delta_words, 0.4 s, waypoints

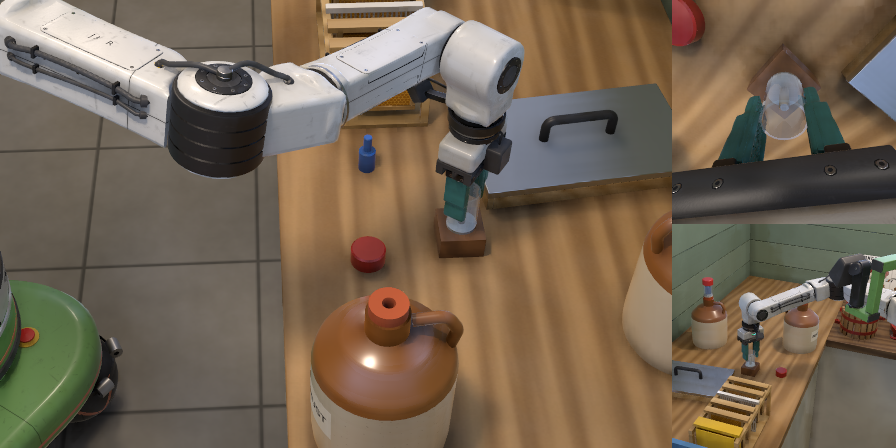R 181 1033 1008, -1 100 0, 54 0 84, 38. Camera 1115, 1 73 68, 100 -1 0

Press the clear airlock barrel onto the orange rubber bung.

R left 3 up 70 near 5 close 38
